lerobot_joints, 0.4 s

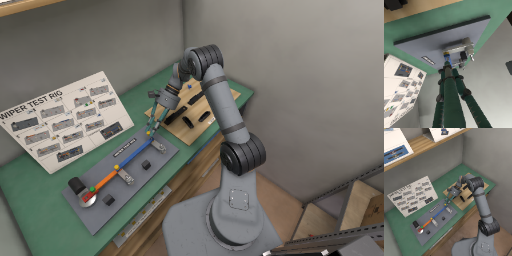R joints 32 -38 50 87 20 87 -13, 511 157 100, -36 65 -67, -61 -71 -36, 21. Torso joints 745. Camera 10 143 732, 57 -21 -79, -35 -94 0
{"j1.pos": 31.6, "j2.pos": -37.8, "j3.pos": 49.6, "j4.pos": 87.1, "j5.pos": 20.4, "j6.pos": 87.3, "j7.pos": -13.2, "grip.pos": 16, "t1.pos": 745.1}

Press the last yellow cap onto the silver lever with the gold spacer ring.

{"j1.pos": 31.7, "j2.pos": -37.8, "j3.pos": 50.6, "j4.pos": 87.4, "j5.pos": 20.9, "j6.pos": 86.2, "j7.pos": -13.7, "grip.pos": 0, "t1.pos": 745.0}
